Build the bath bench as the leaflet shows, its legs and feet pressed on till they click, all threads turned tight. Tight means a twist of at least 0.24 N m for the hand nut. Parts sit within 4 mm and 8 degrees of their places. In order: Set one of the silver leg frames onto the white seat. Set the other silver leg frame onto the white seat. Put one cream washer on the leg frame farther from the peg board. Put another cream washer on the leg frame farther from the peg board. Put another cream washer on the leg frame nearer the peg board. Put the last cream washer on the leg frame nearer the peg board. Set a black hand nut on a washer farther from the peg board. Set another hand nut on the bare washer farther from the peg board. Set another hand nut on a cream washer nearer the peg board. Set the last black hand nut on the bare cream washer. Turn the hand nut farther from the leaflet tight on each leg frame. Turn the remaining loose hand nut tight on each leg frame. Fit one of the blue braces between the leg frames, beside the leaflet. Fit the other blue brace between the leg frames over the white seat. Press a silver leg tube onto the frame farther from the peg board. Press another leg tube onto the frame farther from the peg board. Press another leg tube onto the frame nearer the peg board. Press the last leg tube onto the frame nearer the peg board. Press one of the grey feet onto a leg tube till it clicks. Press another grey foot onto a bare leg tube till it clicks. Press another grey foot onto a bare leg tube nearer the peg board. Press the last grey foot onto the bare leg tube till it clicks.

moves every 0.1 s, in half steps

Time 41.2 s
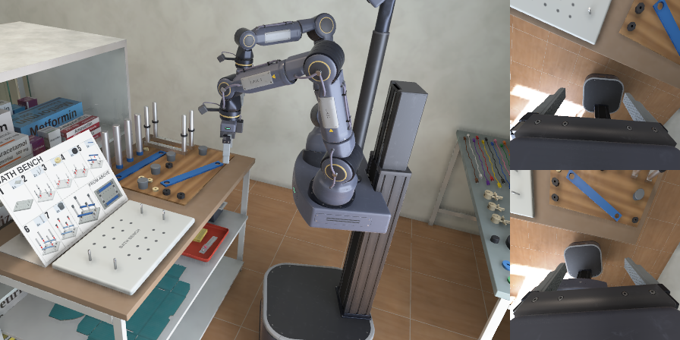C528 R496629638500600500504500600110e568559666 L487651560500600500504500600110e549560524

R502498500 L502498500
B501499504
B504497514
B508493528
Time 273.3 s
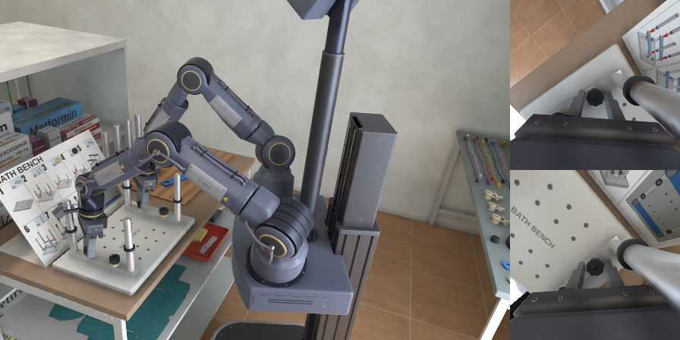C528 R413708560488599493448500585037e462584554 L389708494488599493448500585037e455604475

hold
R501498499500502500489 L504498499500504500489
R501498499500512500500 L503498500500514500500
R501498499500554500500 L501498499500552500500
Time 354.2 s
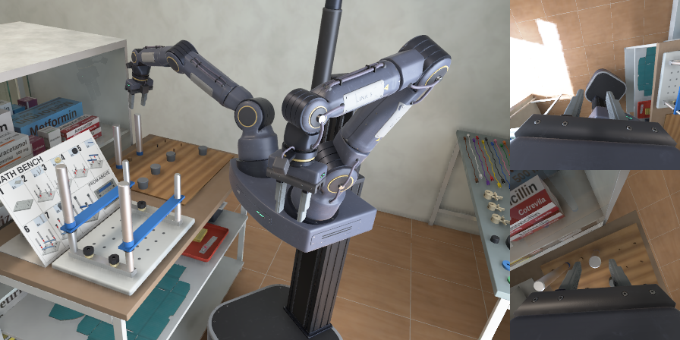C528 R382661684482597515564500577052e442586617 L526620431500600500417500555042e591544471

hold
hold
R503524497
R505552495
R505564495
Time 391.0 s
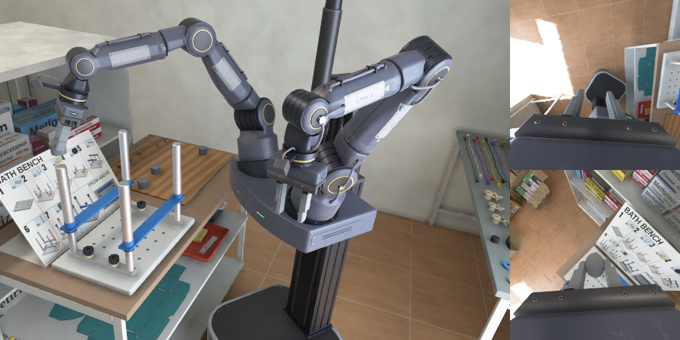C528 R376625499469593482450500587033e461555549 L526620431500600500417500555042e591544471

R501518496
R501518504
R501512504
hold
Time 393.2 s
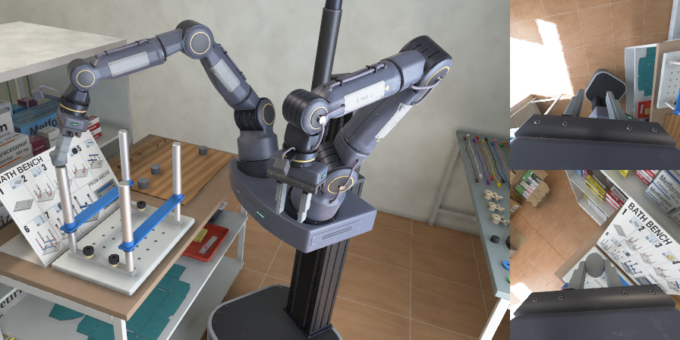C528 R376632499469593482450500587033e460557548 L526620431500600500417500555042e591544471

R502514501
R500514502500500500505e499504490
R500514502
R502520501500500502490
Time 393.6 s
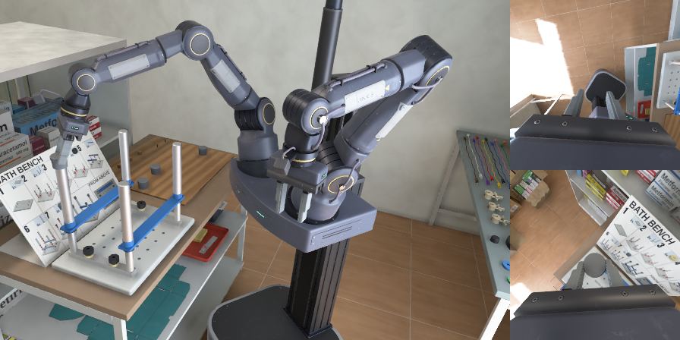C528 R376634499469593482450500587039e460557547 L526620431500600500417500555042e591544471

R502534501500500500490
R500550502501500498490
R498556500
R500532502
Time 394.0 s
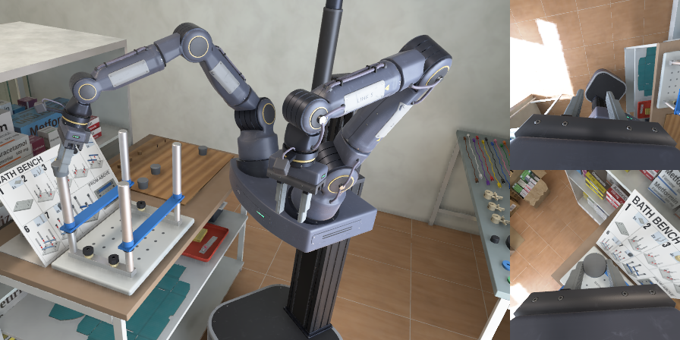C528 R376640499468593482450500587041e459559546 L526620431500600500417500555042e591544471

R501538504
R501540504
R503538503
R503522503
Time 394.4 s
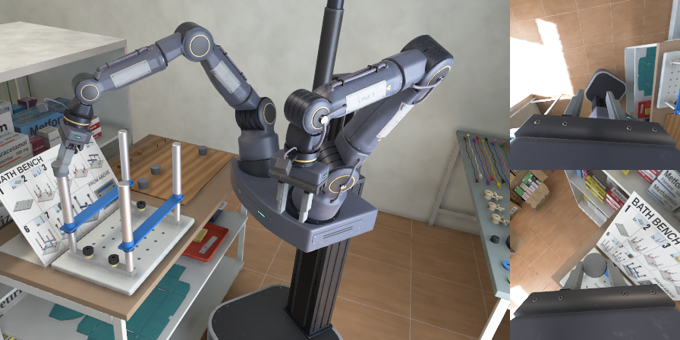C528 R376640499467592481450500587042e459558546 L527620431500600500417500555042e591544471

R503506503
R503498503
R502494501
R502492501
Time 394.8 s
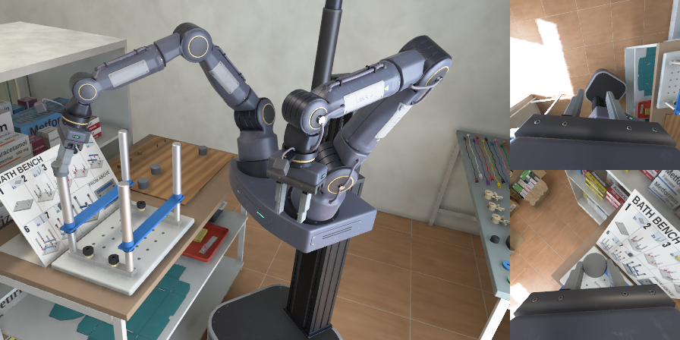C528 R376640499469593482450500587042e459559546 L526620431500600500417500555042e591544471

hold
hold
R502498501
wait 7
R502498501500500500520
hold
hold
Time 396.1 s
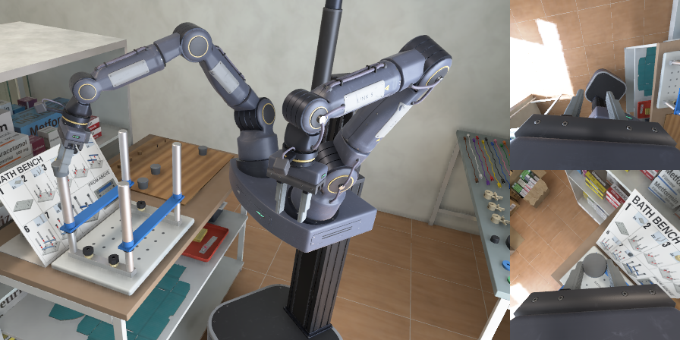C528 R376640499469593482450500587042e459558546 L526620431500600500417500555042e591544471

hold
hold
hold
hold
R500480502
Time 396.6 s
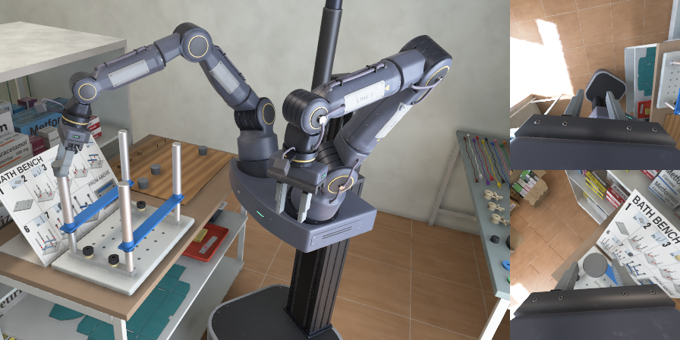C528 R376640499469593482450500587062e459558546 L526620431500600500417500555042e591544471

R501452504
R507444527500502498500
R514458563501508496500
R516480595501512496500
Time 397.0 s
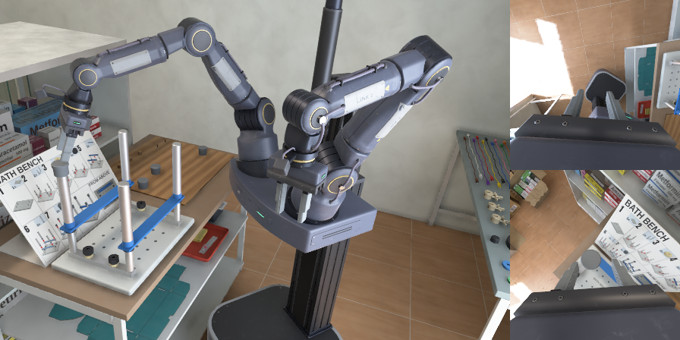C528 R377632502469594482451500587062e462554551 L526620431500600500417500555042e591544471

R514492612500514494500
R510500619500514494500
R502506619500516494500
R497516618502518491500
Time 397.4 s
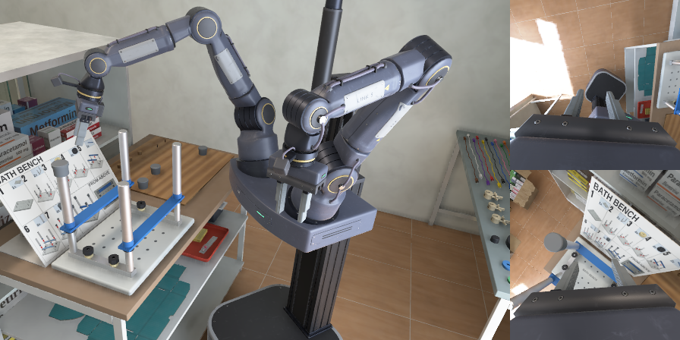C528 R379631528472595486462502592062e465549563 L526620431500600500417500555042e591544471

R494526615501522489500
R494536613501526487500
R496544613501528487500
R500554605501528487500
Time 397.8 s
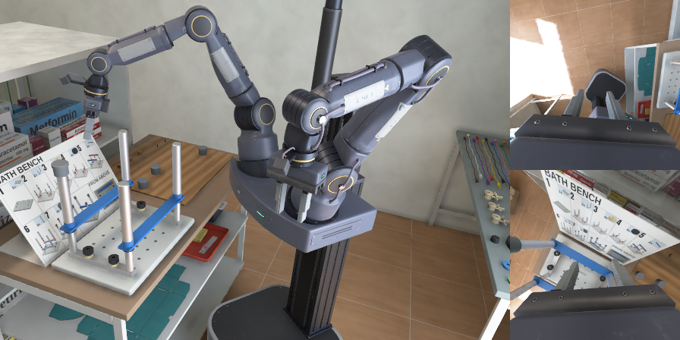C528 R378638551478597491478504598062e462550570 L526620431500600500417500555042e591544471

R505564600501530487500
R514570594501530487500
R521574590503530489500
R529578581503526489500
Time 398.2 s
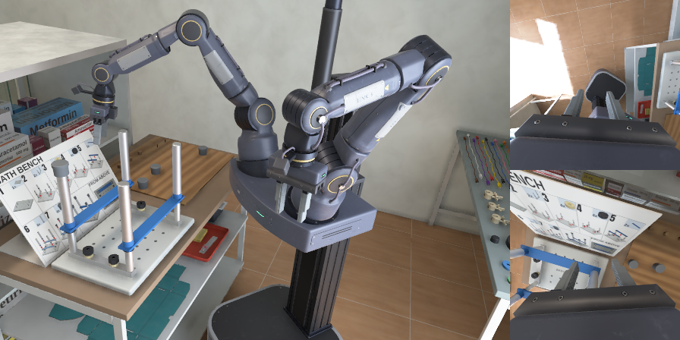C528 R380652571486599496500504600062e456554573 L526620431500600500417500555042e591544471

R534580576501524489500e468526506
R540584576499522490500
R543584572500522492500
R546584569502520491500
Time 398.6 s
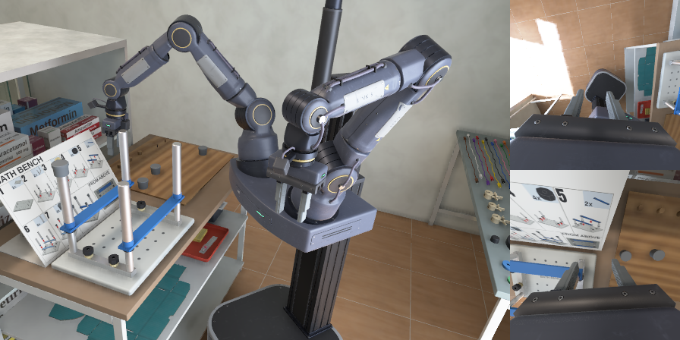C528 R387670586492600498517503599062e449559576 L526620431500600500417500555042e591544471

R548584566502518493500
R547582564500514494500
R544580561500512494500
R541574554501510496500
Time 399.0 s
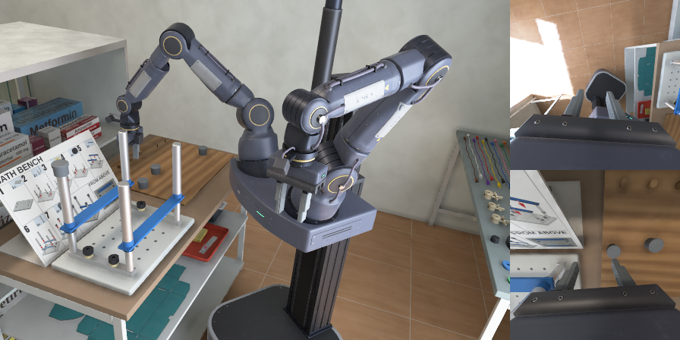C528 R397687600498600500528501596062e443567582 L526620431500600500417500555042e591544471

R532560544501508498500
R523546535500506498500
R518538529500506498500
R510530522
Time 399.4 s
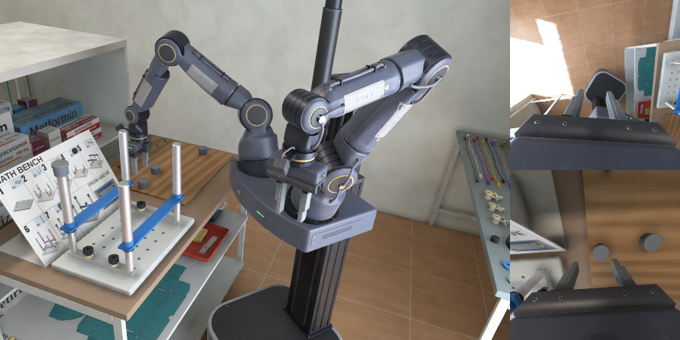C528 R402698608499600500533500594062e438573587 L526620431500600500417500555042e591544471

R509524518500502500500
R505516513500502500500
hold
hold
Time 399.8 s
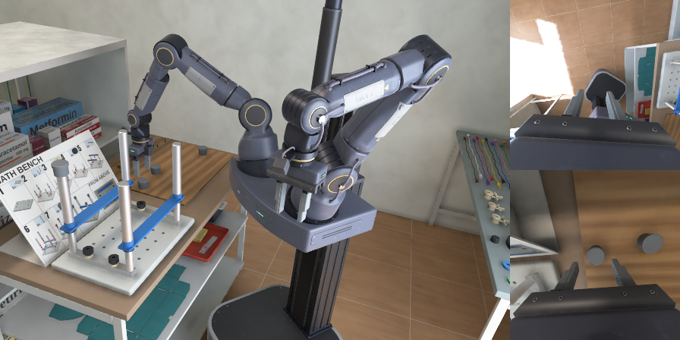C528 R403702610500600500534500594062e437576590 L526620431500600500417500555042e591544471

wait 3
R502498500
R501498498
hold
hold
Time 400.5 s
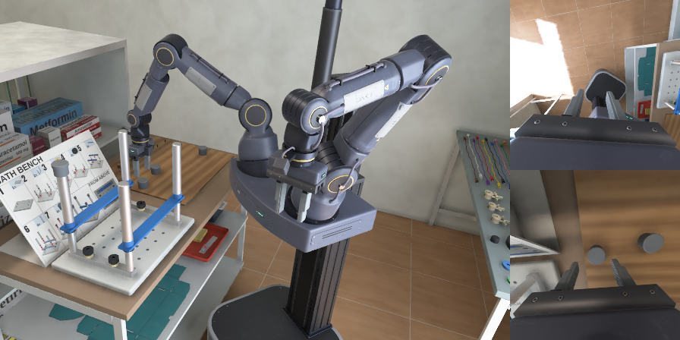C528 R403702610500600500534500594062e437576589 L526620431500600500417500555042e591544471

R502502501
R503518503
R501536504
R499546504
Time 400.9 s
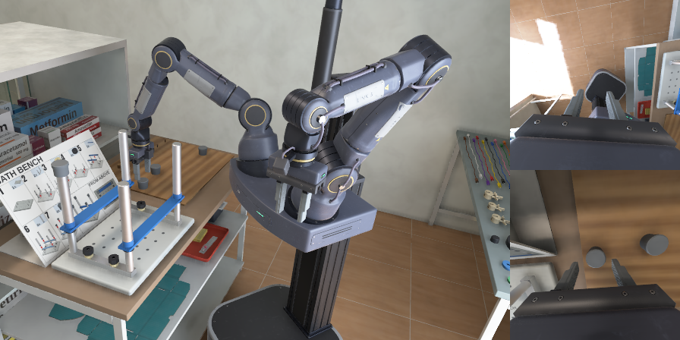C528 R403707610500600500534500594062e435579590 L526620431500600500417500555042e591544471

R499544504
R500538502
R502534500
R502524500
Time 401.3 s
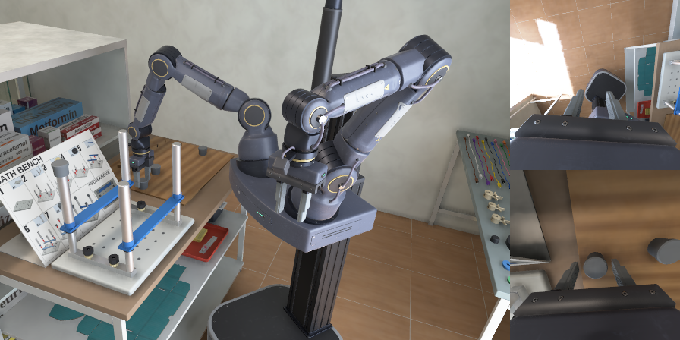C528 R402716611500600500534500594062e432586592 L526620431500600500417500555042e591544471

hold
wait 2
R502498500500500500468
hold
hold
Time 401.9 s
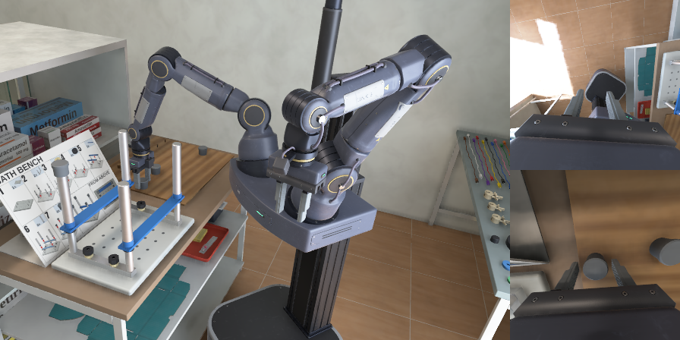C528 R402716611500600500534500594062e432587592 L526620431500600500417500555042e591544471

hold
hold
hold
hold
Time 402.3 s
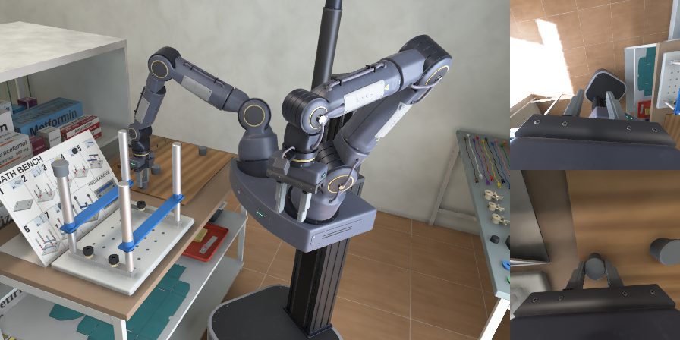C528 R402716611500600500534500594034e432587592 L526620431500600500417500555042e591544471

hold
R500486502
R500466502
R510446489500496500496
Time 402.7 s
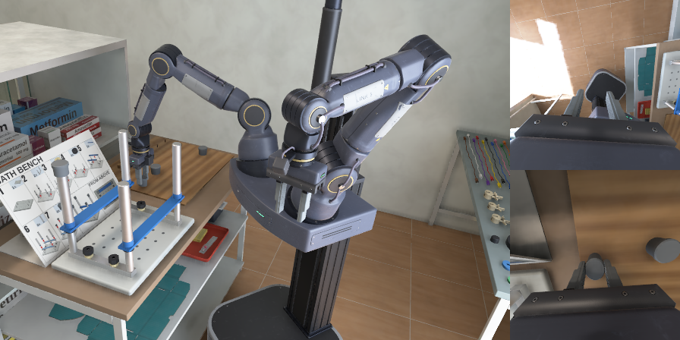C528 R402712611500600500534500594033e433585592 L526620431500600500417500555042e591544471

R527436468500490500500
R541428448500484500500
R545424435500480500500
R545422427500478500500
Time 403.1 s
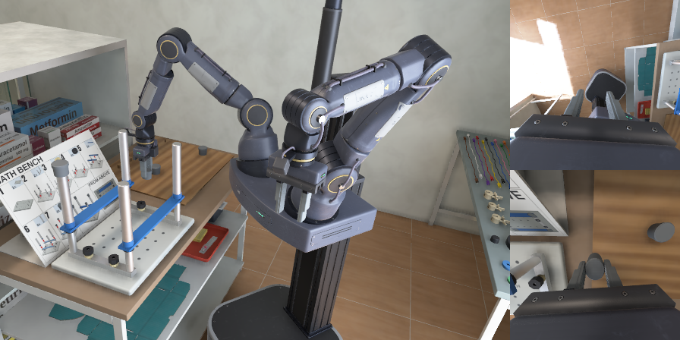C528 R410697600499600500522500597033e440570586 L526620431500600500417500555042e591544471

R542424423502480500500
R539426418500482498500
R534428413500482498500e560442445
R530434414500484498500
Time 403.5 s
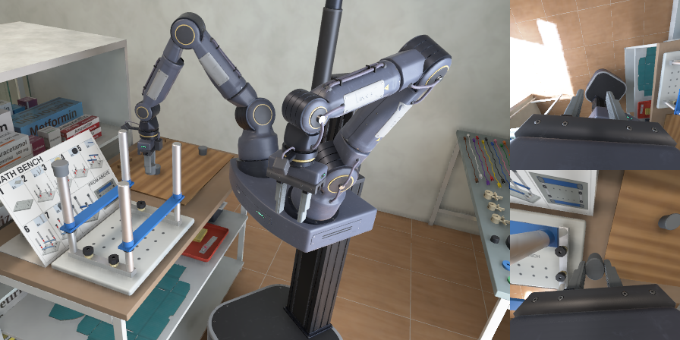C528 R417682583500600500509500600033e452556576 L526620431500600500417500555042e591544471

R524434407500484500500
R519436406500482500500
R517438403500482500500
R512440402500482500500
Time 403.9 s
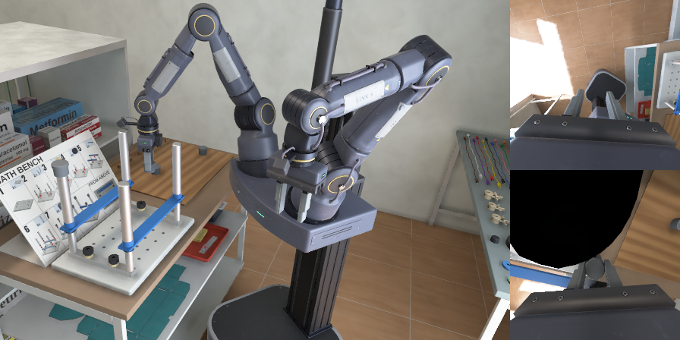C528 R421671565500600500499500600033e465548568 L526620431500600500417500555042e591544471

R508442401500480500500
R505442400500478500500
R503444398498478500500
R503446400498478499500
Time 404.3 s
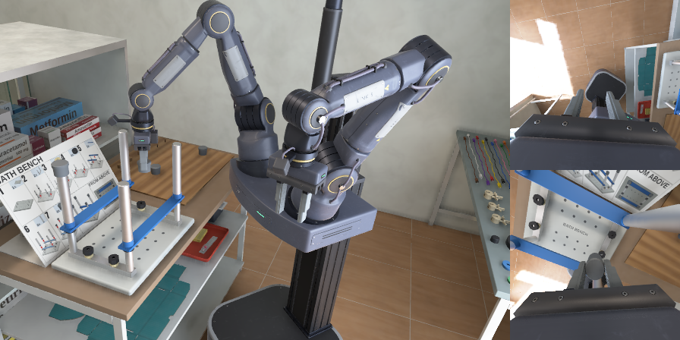C528 R422658542500600500482500598033e473544562 L526620431500600500417500555042e591544471

R502446402500476498500
R501444399500474500500
R501444399500472500500
R501444401498470500500e511506462
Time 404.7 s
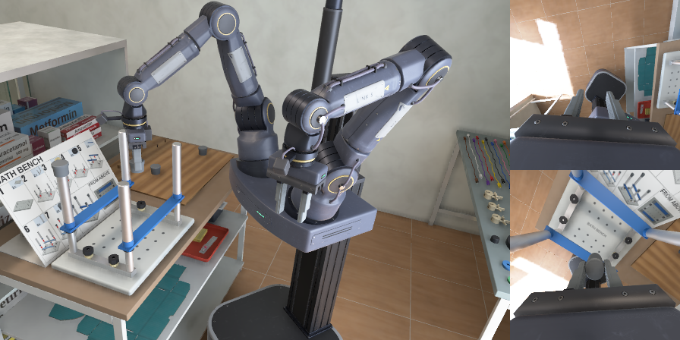C528 R422647521500600501464499593033e477544556 L526620431500600500417500555042e591544471

R502446402498468500500e507510461
R503444400500466500500
R503444400500466500500
R504442404500464500500
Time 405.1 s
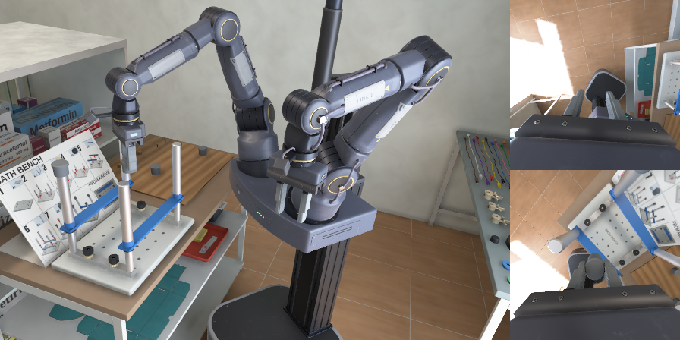C528 R422635500500600501443499582033e477547548 L526620431500600500417500555042e591544471

R505444408498464500500
R506450418498466500500
R506462434498470500500
R507478453500478500500
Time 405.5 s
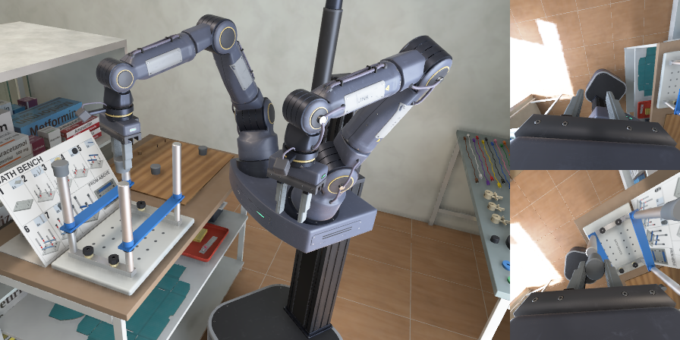C528 R423626484500600500425500566033e476551541 L526620431500600500417500555042e591544471

R503504481500490500500
R501518498
R499518504
R501510504
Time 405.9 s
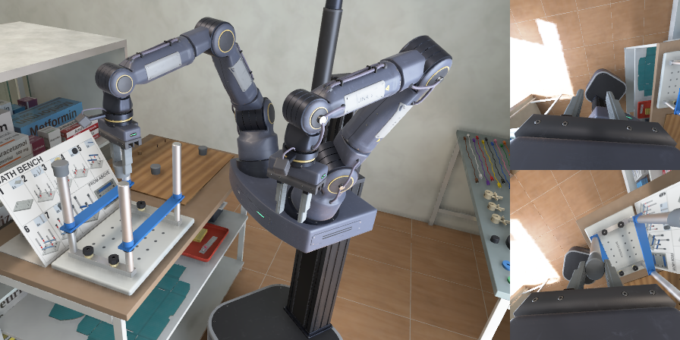C528 R423629482500600500423500564033e475552539 L526620431500600500417500555042e591544471

R500504502
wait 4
R501498504
R501500506
R500500506
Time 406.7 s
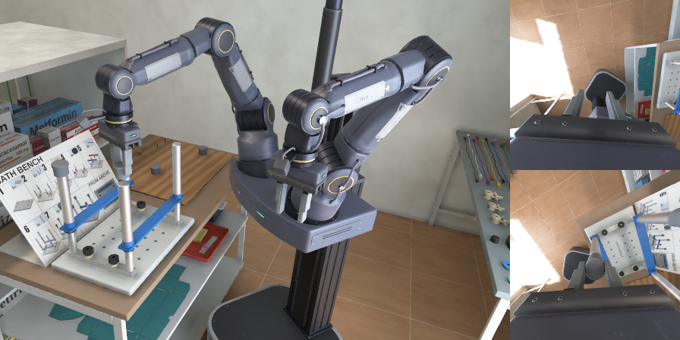C528 R423629482500600500423500564033e475553539 L526620431500600500417500555042e591544471

hold
hold
hold
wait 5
R502506501
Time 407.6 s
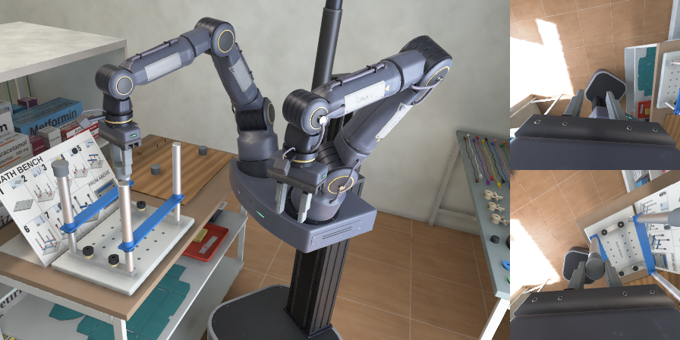C528 R423629482500600500423500564033e475552539 L526620431500600500417500555042e591544471

R500512502
R500518502
R500518502
R503516503
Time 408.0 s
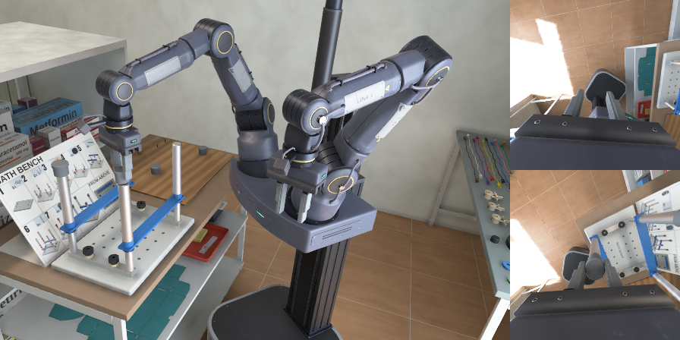C528 R423633482500600500423500564033e474553538 L526620431500600500417500555042e591544471

R501514504
R500514502
R500516502
R501522504
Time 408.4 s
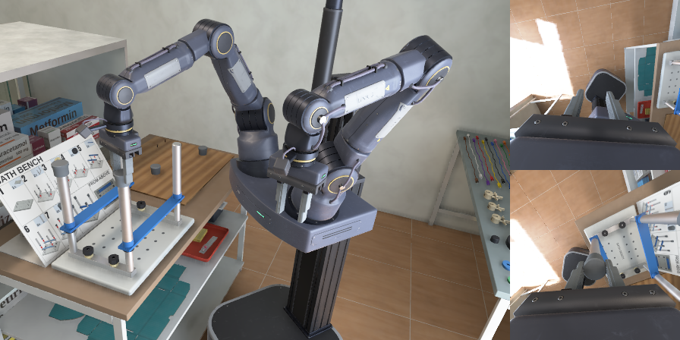C528 R423635482500600500423500564038e474554538 L526620431500600500417500555042e591544471

R501536504
R501548504
R500536502
R503528503
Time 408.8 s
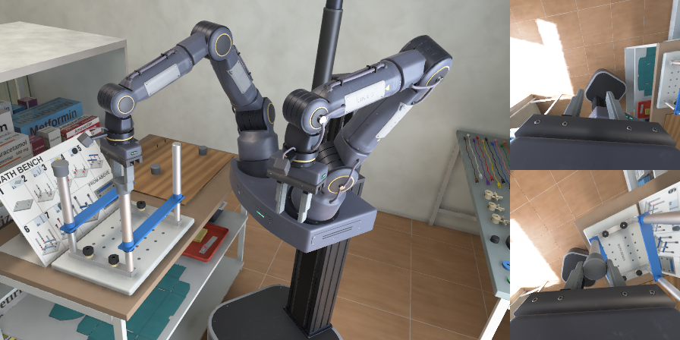C528 R423641482499600500423500564041e473555536 L526620431500600500417500555042e591544471

R501536504
R501538504
R500534502
R500520502
R501506504
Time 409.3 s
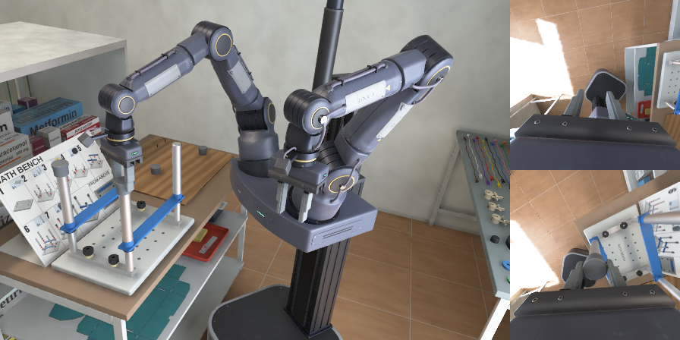C528 R423641482499600499423500564042e473555536 L526620431500600500417500555042e591544471

R501500504
R500496502
R500494502
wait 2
R500494502500500500520
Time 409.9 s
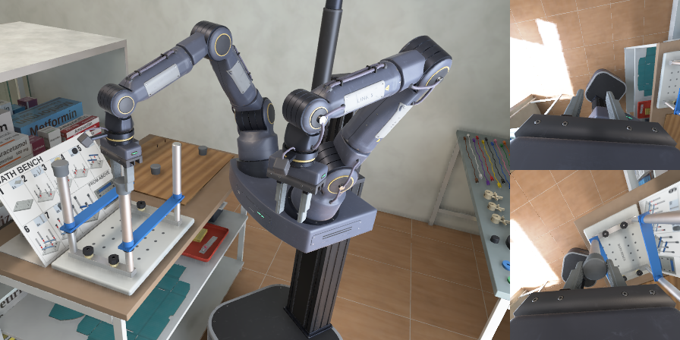C528 R423641482500600500423500564042e473555537 L526620431500600500417500555042e591544471

hold
hold
hold
hold
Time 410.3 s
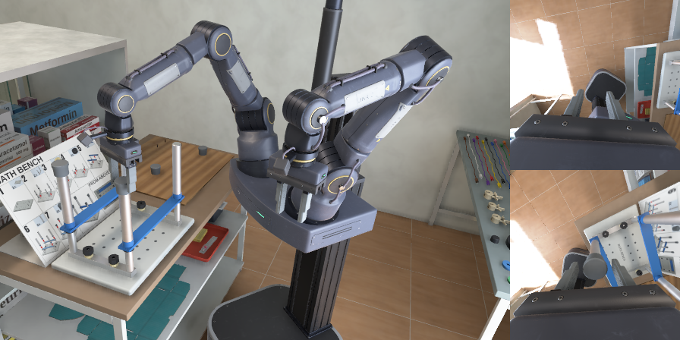C528 R423640482500600500423500564062e473555537 L526620431500600500417500555042e591544471

hold
R501484504
R503458503e511492501
R512448522500502500500
R526464553500508498500
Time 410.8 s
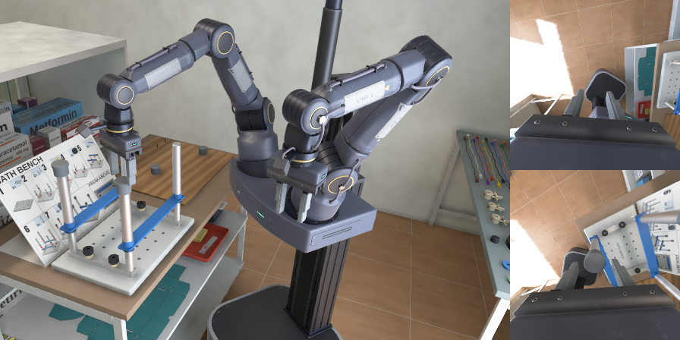C528 R424634483500600500424500565062e475552538 L526620431500600500417500555042e591544471

R535486588501516498500
R535500605501522498500
R529510614501528498500
R521516616501532496500
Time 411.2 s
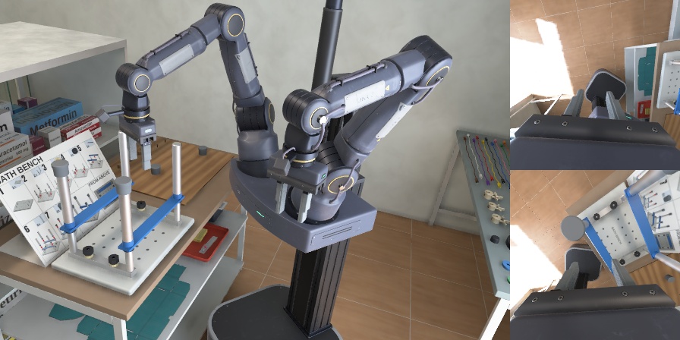C528 R430633503501600500434501575062e481543553 L526620431500600500417500555042e591544471

R511522617501534496500
R505526616501534498500
R499532616501536498500
R496534614501536496500
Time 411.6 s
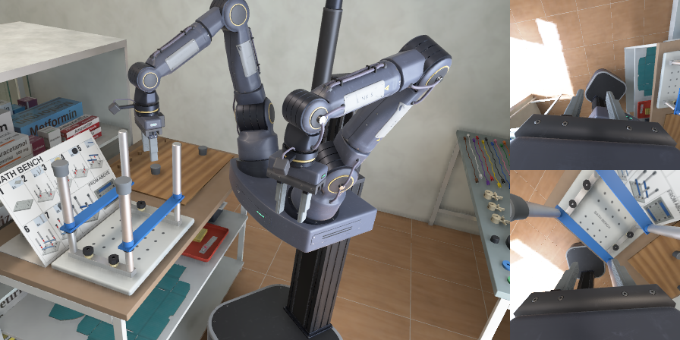C528 R432639526504600500454502589062e483540567 L526620431500600500417500555042e591544471

R491538612501536496500
R488540608501534498500
R484544607501534498500e486504518
R482546608501534498500e480506509
